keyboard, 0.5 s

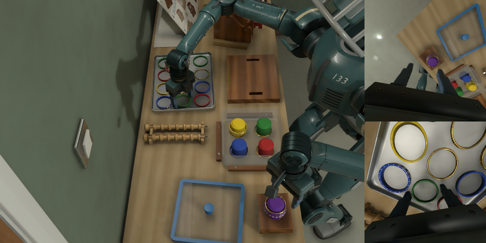R -99 1192 1070, 1 100 -2, 72 1 69, 73. L 188 962 514, 1 100 0, -59 0 81, 60. Base. Camera 1209, -7 78 63, 100 8 0

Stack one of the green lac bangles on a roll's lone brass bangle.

R> d2 r7 s1 x14
